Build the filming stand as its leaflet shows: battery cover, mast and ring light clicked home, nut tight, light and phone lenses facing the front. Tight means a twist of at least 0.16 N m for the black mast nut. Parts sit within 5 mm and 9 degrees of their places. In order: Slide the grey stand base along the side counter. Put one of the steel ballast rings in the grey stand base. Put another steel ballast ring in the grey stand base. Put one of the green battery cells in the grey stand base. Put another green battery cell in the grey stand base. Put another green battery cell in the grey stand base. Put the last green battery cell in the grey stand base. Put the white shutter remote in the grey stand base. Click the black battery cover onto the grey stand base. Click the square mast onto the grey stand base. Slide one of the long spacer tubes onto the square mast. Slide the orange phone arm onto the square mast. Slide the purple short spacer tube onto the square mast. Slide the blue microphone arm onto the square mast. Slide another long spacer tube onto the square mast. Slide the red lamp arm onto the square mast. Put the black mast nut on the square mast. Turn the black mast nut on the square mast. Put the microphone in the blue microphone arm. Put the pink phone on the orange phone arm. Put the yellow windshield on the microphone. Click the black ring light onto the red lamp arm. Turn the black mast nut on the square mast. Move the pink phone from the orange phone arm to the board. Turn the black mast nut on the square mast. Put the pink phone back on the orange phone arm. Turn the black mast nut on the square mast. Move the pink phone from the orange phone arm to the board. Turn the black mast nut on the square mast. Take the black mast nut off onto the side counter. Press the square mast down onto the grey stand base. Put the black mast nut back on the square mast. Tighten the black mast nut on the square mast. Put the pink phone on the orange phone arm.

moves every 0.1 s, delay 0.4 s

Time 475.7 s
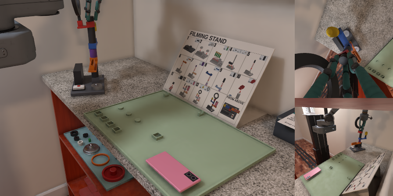C525 R435544552480598504593518531031e437452495

R499487498498499501500
R499487498499498501500
R499491498499498501500
R499497499499498501500
R499504499
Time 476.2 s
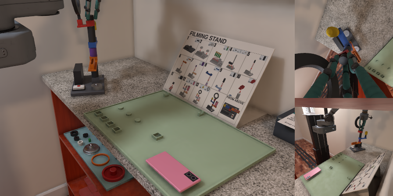C525 R435541552480598504593518531031e437452494

R500509499
R500511498
R500509498
R499505498
R499504499500500500511
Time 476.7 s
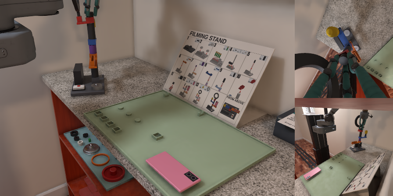C525 R435541552479598503592519534031e437452495

R499502499
hold
hold
hold
R500498500498503499500
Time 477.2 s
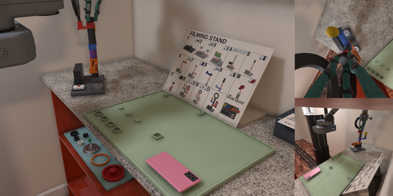C525 R435545551480598503592518534035e437453495

R499495499497506497500
R498492500497507495500
R498491500497507495500
R498492500497508495500
R499495500497508495500
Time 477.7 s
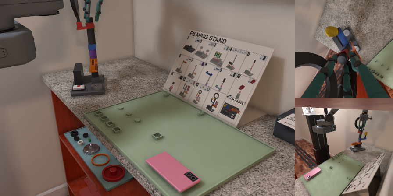C525 R435544551480598502593518531042e436452496

R499497500
hold
hold
R501500499500500500460
R500500500500500500460
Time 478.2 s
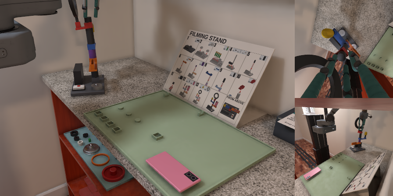C525 R434540551489599499598511517042e432451497

R500500500500500500460
R500500500500500500463
R500500500
hold
hold
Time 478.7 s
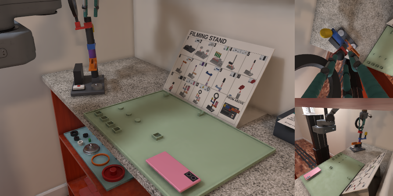C525 R434540551489599499598511517034e432451497

hold
hold
hold
hold
hold
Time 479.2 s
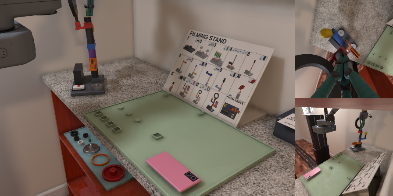C525 R434540551489599499598511516002e432451497

R500500501
hold
hold
hold
R496501503499500500500
R493502506
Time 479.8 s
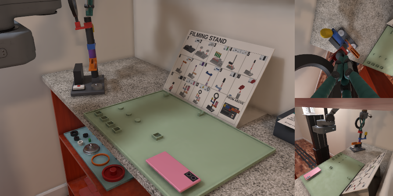C525 R434540551489599499598511517002e432451497

R492503506
R494503505500499500500
R497504502
R499504500
R500505499
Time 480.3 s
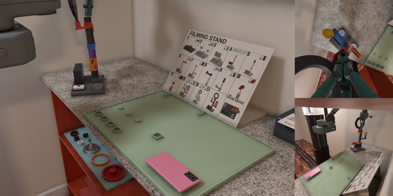C525 R432541553489599497598511516002e430452499

hold
R502506499
R504506498
R506506496
R506506495
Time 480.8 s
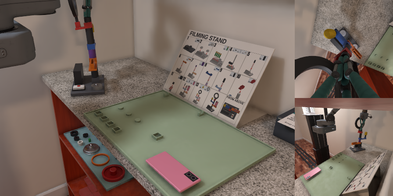C525 R431542554490599498598510517002e430452500

R505506496
R505506497
hold
hold
hold
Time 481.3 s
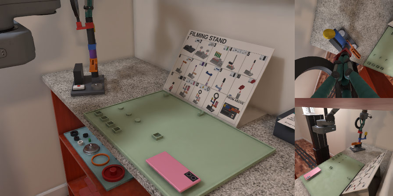C525 R434542552490599498598510517002e431452498

R500507498
R500508498
R501510499
R501513499
R500515499
R500517499
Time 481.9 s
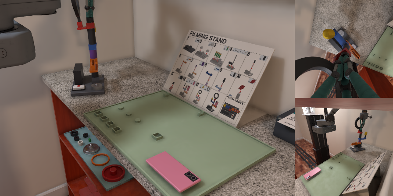C525 R434542551490600499598510517002e431452498

R500519500
R500521500
hold
R499521499
hold
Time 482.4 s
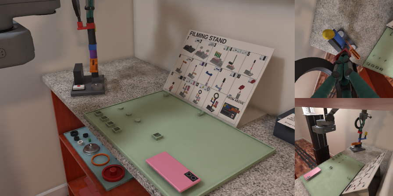C525 R435542552492600500598508517002e431452498

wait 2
R499521499
R498521499
R498519499
R499518499
R499515499
R499511499
R499508499
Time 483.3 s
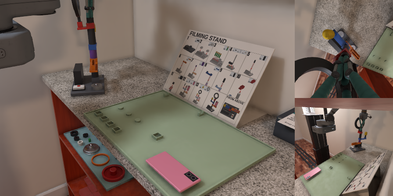C525 R434542552492600500598508517002e431452498

R500506499
R499505500
R498503500
R498501500
R499498500
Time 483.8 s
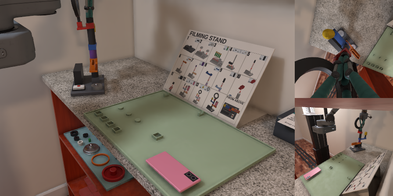C525 R434542552491600499598509517002e431452498

R500496500
R501495500
hold
hold
hold
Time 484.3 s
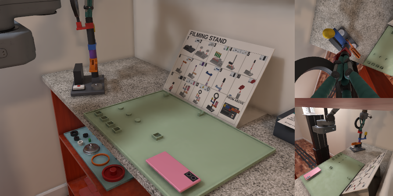C525 R433541552489599498598511517002e431452498

hold
R500500500
R499499500500500500540
R498498502500501497500
R496497505500501493500
R493497506500501491500
